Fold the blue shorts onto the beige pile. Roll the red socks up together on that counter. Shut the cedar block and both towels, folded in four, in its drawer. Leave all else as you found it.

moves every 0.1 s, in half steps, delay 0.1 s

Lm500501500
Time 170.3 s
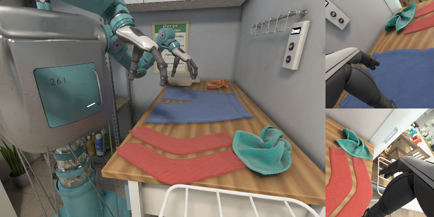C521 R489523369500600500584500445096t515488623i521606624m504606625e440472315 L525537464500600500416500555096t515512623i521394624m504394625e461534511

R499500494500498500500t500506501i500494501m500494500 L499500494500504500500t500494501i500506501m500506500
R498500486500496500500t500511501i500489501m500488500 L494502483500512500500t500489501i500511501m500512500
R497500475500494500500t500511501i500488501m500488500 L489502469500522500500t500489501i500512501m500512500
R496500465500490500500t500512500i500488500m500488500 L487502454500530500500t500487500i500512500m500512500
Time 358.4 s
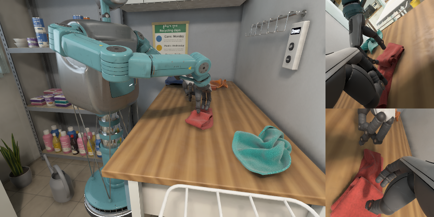C521 R543568425496600495559507580044t515518625i521576625m504577625e466514382 L535566455507598480464521591000t521456580i518452625m506456575e512541556

R502520504
R502522502
R502524502
R500520502
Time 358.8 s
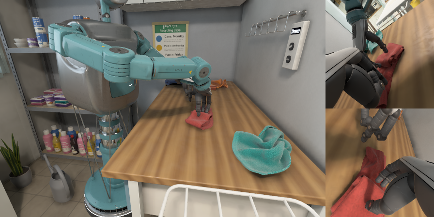C521 R543573425496600494559507580044t515518625i521576625m504577625e467515383 L535566455507598480464521591000t521456580i518452625m506456575e512541556

R500514500
hold
hold
hold
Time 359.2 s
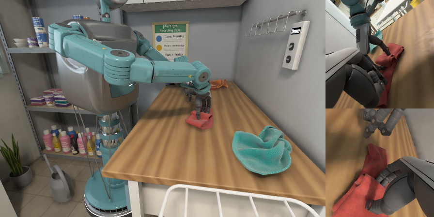C521 R543575425496600494559507580044t515518625i521576625m504577625e466516384 L535566455507598480464521591000t521456580i518452625m506456575e512541556

Rt500507500i500495500m500494500
Rt500513500i500489500m500489500
R500500500498500502500t500513500i500489500m500488500
Rt500512500i500489500m500487500
R500500502498500502500t500505500m500495500
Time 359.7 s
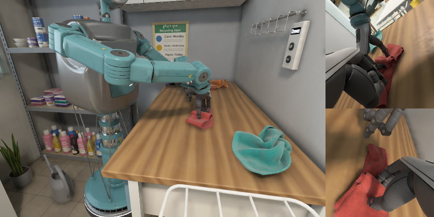C521 R543575425495600494559508580022t515529625i521566625m504566626e467516384 L535566455507598480464521591000t521456580i518452625m506456575e512541556

R500502500t501514496i500491498m500495498
R500502500498500502500t503527489i499483494m500491496
Rt504535483i499479490m501488494
Rt504528486i499482492m501490496
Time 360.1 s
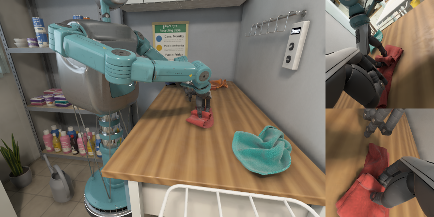C521 R543575425494600492559510580003t516539623i521557624m504558624e467516385 L535566455507598480464521591000t521456580i518452625m506456575e512541556

R500500500498502500500t504528485
Rm500491496
Rt503528486i497481492m500490496
Ri498482492
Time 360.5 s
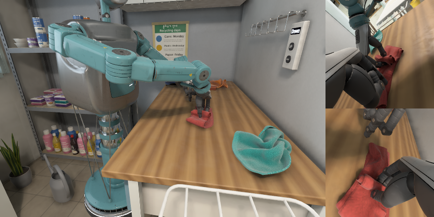C521 R543575425494599491560511579003t516540622i522557624m504558624e467516385 L535566455507598480464521591000t521456580i518452625m506456575e512541556

Rt503526488i500482493
Rt504524489i502483493m500491496
Rt502522490i497485494m500492497
Rt501519492i497487495
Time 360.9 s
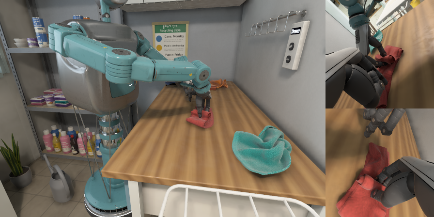C521 R543575425494599491560510579002t516540623i522557624m504558624e467516385 L535566455507598480464521591000t521456580i518452625m506456575e512541556

Rt502517494i500488496m501494498
Rt502516494i500489496
Rt502515495i499490496
Rt501513496i499491497m500495499
R498498498498500502500t501510497i500493498m500496499
R497496494495500506500
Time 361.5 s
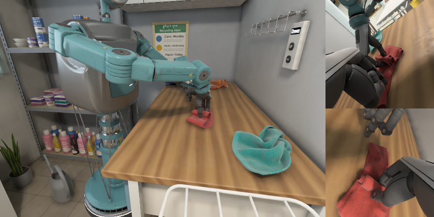C521 R543575425494599491560511579003t515539624i521557625m504557625e467515385 L535566455507598480464521591000t521456580i518452625m506456575e512541556

R493492489489502509500t501508497i500494498
R489490487485504512500t500506498i499495499m500497499
R486490484482504514500t500504499i499497499
R486494484482504516500t500503499m500498499
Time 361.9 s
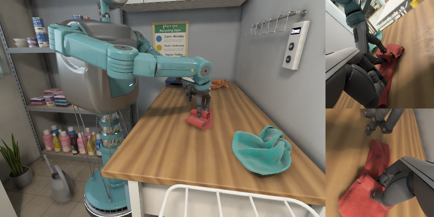C521 R540573422485597481560524576004t516538624i521557625m504557625e469512386 L535566455507598480464521591000t521456580i518452625m506456575e512541556

R486496482482504516500i500498499
R486498480484504514500t500503500m500499500
R486498480484504514500i500499500
R486500480482504516500t500504499i500498500
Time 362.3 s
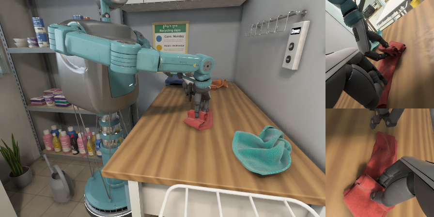C521 R537573418474592470559539571005t515537625i521558625m504557625e472509388 L535566455507598480464521591000t521456580i518452625m506456575e512541556

R484502480482506516500
R484500480482506514500
R484500480484504514500t500503499
R484500482484504514500
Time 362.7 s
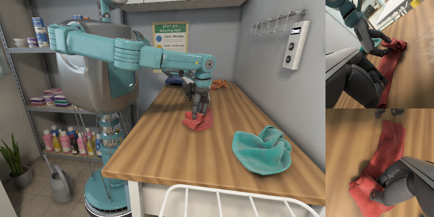C521 R533572413463584460556554562005t515537625i521557626m504557626e474507392 L535566455507598480464521591000t521456580i518452625m506456575e512541556

R484502482482504516500t500503499
R484504482482504516500
R482504484484504516500
R480504484484504516500t500503500
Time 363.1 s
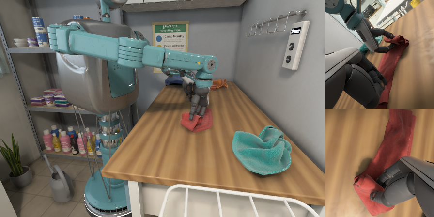C521 R529573409452573452551568553005t515536625i521557626m504557626e476507396 L535566455507598480464521591000t521456580i518452625m506456575e512541556

R481504486484504516500i500499500
R481504486482504516500
R481504488484504514500t500503499
R485504490488504513500t500504499i500498499m500498500
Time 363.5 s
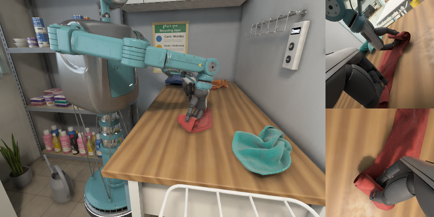C521 R525573405443561445544579543006t515536625i521558626m504557625e477507401 L535566455507598480464521591000t521456580i518452625m506456575e512541556

R491502493493502509500
hold
hold
hold
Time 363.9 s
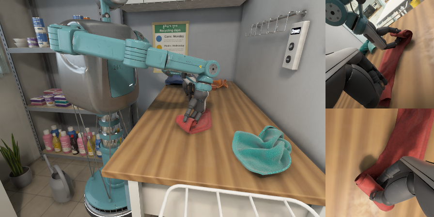C521 R523573404440557444541582540005t515536625i521557626m504556626e478508404 L535566455507598480464521591000t521456580i518452625m506456575e512541556

R500500500
L493500493498500500500
L480498478494500497500
L466498460490502497500
L454496444485504494500
